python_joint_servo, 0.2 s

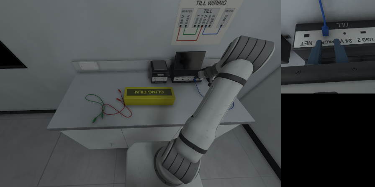R joints 37 39 94 52 30 -84, 647 -340 887, 57 5 -82, -7 100 1, 24. Torso joints 440. Base. Head -1 50. Camera 1 148 1467, 64 -2 -77, -3 -100 0
arm.servo_j([0.654, 0.687, 1.639, 0.909, 0.518, -1.465])
arm.gripper.move(0.024)
torso.move(0.440)
base.move(0.000, 0.000, 0.000)
head.move(-0.025, 0.874)

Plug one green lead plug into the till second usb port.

arm.servo_j([0.676, 0.604, 1.657, 0.845, 0.682, -1.510])
